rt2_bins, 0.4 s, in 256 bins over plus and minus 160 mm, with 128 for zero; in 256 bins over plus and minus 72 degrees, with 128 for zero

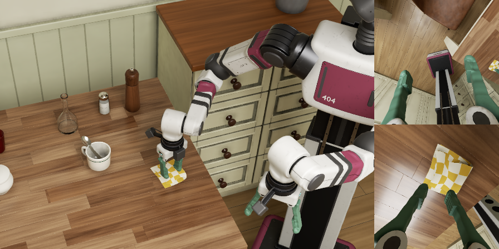R 228 -449 56, 0 1 -100, -89 45 0, 34. L 523 -66 387, 0 0 -100, 0 -100 0, 100. Camera 1413 52 1532, -66 -26 -70, -40 91 5

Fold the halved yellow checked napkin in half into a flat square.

0 127 125 145 128 128 128 65 128 128 128 128 128 128 0
